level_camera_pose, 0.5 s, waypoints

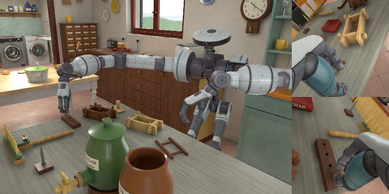R -484 548 1334, -1 100 -1, 3 0 -100, 8, tips 22 43 154, 30 72 155, 6 70 155. L 248 504 1115, 0 100 -1, 100 0 4, 34, tips 21 -31 153, 30 -85 154, 6 -85 154. Base. Camera 619, 0 33 95, 100 -1 0
R379637583499600499503500400008t500500500i500500500m500500500 L562626529500600499600500504034t500500500i500500500m500500500 B500500500

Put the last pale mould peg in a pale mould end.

R379633583499600500503500400000t501511497i499494498m500497498 Li500501500m500501500
